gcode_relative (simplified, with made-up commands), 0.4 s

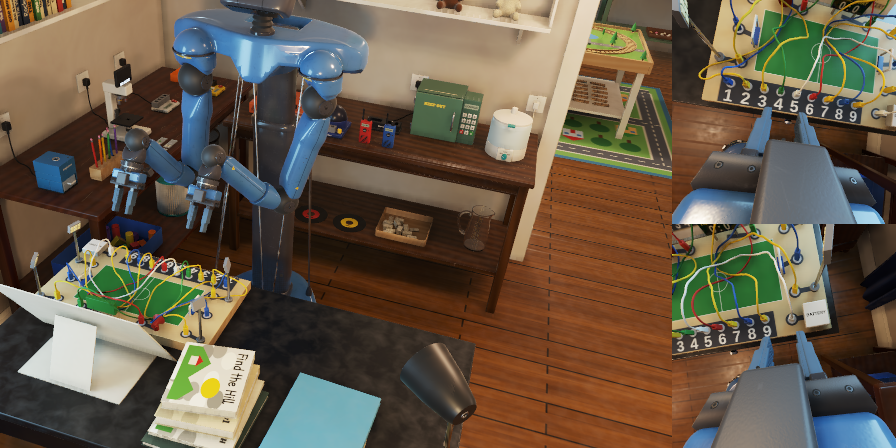R 442 -301 174, 54 0 -84, 0 -100 0, 35. L 441 -44 173, 55 -2 -83, 0 -100 2, 35. Base. Camera 1937 759 1306, -81 -20 -55, -28 96 8

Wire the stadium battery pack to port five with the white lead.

T1 G91 G1 X0.3 Y0.0 Z-0.2
T2 G91 G1 X0.4 Y0.0 Z-0.2
M100 (base) -36.7 -0.4 0.0
